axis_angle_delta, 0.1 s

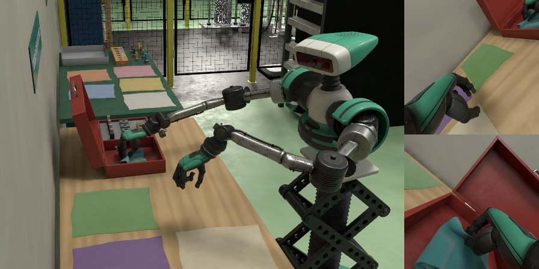R 776 -346 36, 39 1 -92, 92 6 39, 1, tips 15 31 124, 24 47 125, 6 47 125, -10 43 56, -22 42 51. L 620 148 156, 0 -1 -100, -96 29 0, 31, tips 15 -24 124, 24 -70 125, 6 -70 125, -10 -40 66, -21 -39 60. Base. Camera 978 1469 951, -26 -87 -41, -96 28 2

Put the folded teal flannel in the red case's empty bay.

right position: 0.0 0.0 0.0; gripper: 0.0; thumb: 0.2 1.6 -0.5; index: -0.1 0.1 -0.1; middle: 0.0 0.2 -0.3; ring: 0.0 0.0 0.3; little: 0.1 -0.2 0.2
left position: 0.0 0.0 0.0; rotation: 0.54 0.03 -0.84 0.2; thumb: 0.0 0.0 0.0; index: 0.0 0.0 0.0; middle: 0.0 0.0 0.0; ring: 0.0 0.0 0.0; little: 0.0 0.0 0.0
base: 0.0 0.0 0.0
